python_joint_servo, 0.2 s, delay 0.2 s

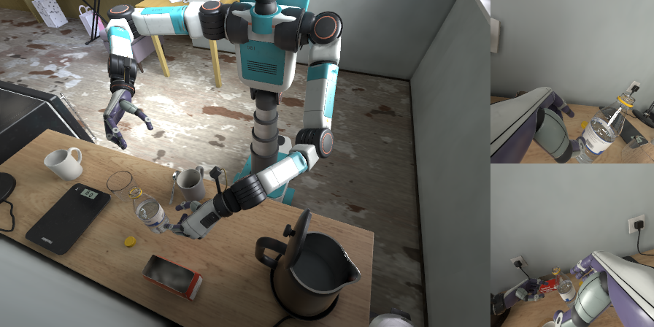R joints 88 81 -87 123 -121 26 -79, 540 -215 1055, 28 80 -53, 94 -33 0, 70, tips 15 5 122, 21 90 123, 4 90 123, -13 91 120, -28 90 104. L joints 47 13 -30 74 64 -46 38, 679 -44 928, -2 -89 -46, -100 2 1, 21, tips 15 -20 122, 15 -76 123, 6 -36 87, -9 -31 78, -19 -32 70. Torso joints 371. Camera 857 255 1501, -57 -25 -78, -36 93 -4
right.servo_j([1.532, 1.408, -1.518, 2.141, -2.113, 0.456, -1.386])
right.gripper.move(0.070)
right.move_thumb(0.015, 0.005, 0.122)
right.move_index(0.021, 0.090, 0.123)
right.move_middle(0.004, 0.090, 0.123)
right.move_ring(-0.013, 0.091, 0.120)
right.move_little(-0.028, 0.090, 0.104)
left.servo_j([0.822, 0.221, -0.528, 1.298, 1.110, -0.806, 0.667])
left.gripper.move(0.021)
left.move_thumb(0.015, -0.020, 0.122)
left.move_index(0.015, -0.076, 0.123)
left.move_middle(0.006, -0.036, 0.087)
left.move_ring(-0.009, -0.031, 0.078)
left.move_little(-0.019, -0.032, 0.070)
torso.move(0.371)

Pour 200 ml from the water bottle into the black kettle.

right.move_ring(-0.013, 0.090, 0.120)
right.move_little(-0.028, 0.091, 0.104)
left.servo_j([0.742, 0.145, -0.479, 1.146, 1.464, -0.642, 0.352])
left.move_index(0.015, -0.075, 0.123)
left.move_ring(-0.008, -0.031, 0.077)
left.move_little(-0.018, -0.032, 0.070)
